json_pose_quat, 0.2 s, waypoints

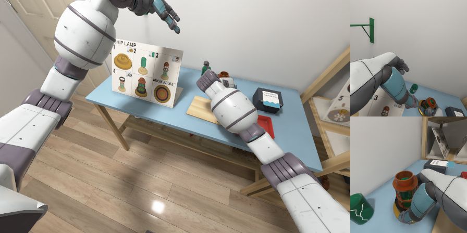R 913 -61 43, 60 12 -79, 27 -96 6, 86, tips 23 4 153, 34 110 155, 10 110 154. L 847 205 375, 24 -73 -64, -95 -31 0, 95, tips 21 0 153, 29 -115 155, 6 -115 155. Base. Camera 214 22 569, 60 17 -78, 28 -96 0
{"right": {"position": [0.913, -0.061, 0.043], "rotation": [0.018, -0.936, -0.138, -0.324], "gripper": 0.086, "thumb": [0.023, 0.004, 0.153], "index": [0.034, 0.110, 0.155], "middle": [0.010, 0.110, 0.154]}, "left": {"position": [0.847, 0.205, 0.375], "rotation": [0.249, 0.733, -0.532, 0.343], "gripper": 0.095, "thumb": [0.021, 0.000, 0.153], "index": [0.029, -0.115, 0.155], "middle": [0.006, -0.115, 0.155]}, "base": [0.000, 0.000, 0.000]}

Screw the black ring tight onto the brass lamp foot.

{"right": {"position": [0.913, -0.063, 0.044], "rotation": [0.057, -0.911, -0.253, -0.320], "gripper": 0.095, "thumb": [0.022, -0.001, 0.153], "index": [0.035, 0.116, 0.155], "middle": [0.010, 0.116, 0.154]}, "left": {"position": [0.846, 0.204, 0.376], "thumb": [0.022, -0.001, 0.154], "index": [0.030, -0.115, 0.155], "middle": [0.006, -0.114, 0.155]}}
